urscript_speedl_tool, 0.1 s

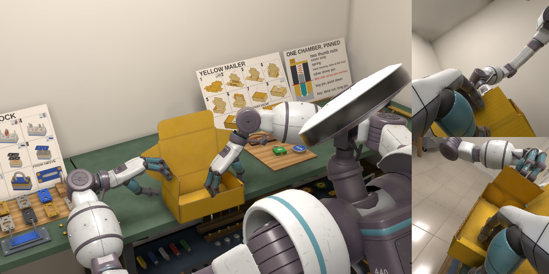R 27 942 1460, 10 99 3, -90 10 -43, 57, tips 21 20 153, 30 97 155, 6 97 154. L -189 848 1372, 69 64 32, -58 76 -28, 40, tips 21 -28 153, 30 -87 155, 6 -88 155. Base. Camera 1849, -2 45 89, 100 5 0

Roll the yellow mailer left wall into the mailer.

speedl(in_tool([0.000, 0.000, 0.000, 0.00, 0.00, 0.00]), a=5) # right
rq_move(129) # right
set_thumb([0.000, 0.000, 0.000]) # right
set_index([0.000, 0.000, 0.000]) # right
set_middle([0.000, 0.000, 0.000]) # right
speedl(in_tool([0.000, 0.000, 0.000, 0.00, 0.00, 0.00]), a=5) # left
rq_move(169) # left
set_thumb([0.000, 0.000, 0.000]) # left
set_index([0.000, 0.000, 0.000]) # left
set_middle([0.000, 0.000, 0.000]) # left
set_base([0.000, 0.000, 0.00])
